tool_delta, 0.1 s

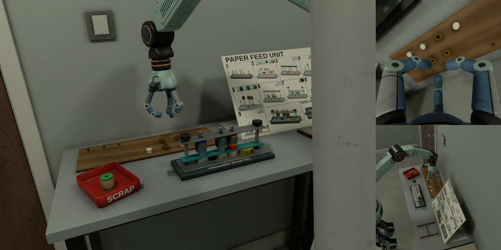R -85 253 807, 1 100 0, -75 1 66, 31, tips 0 -24 133, 20 12 132, -20 12 132. Base. Camera 357, -2 34 94, 100 7 0

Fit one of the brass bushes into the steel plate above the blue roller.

R506516518500500468501t500500500i500500500m500500501 B500500500
